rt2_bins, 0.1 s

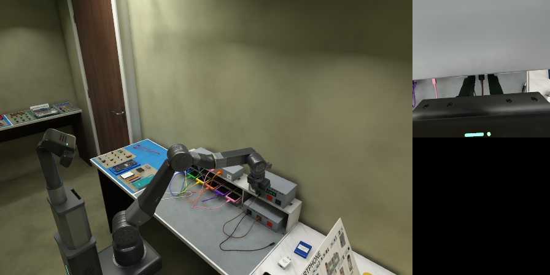R 656 -354 169, 29 0 -96, -1 -100 0, 24. Base. Camera -331 -908 1013, 65 63 -43, 70 -72 1

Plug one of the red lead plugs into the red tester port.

0 123 130 134 128 128 130 198 128 128 128
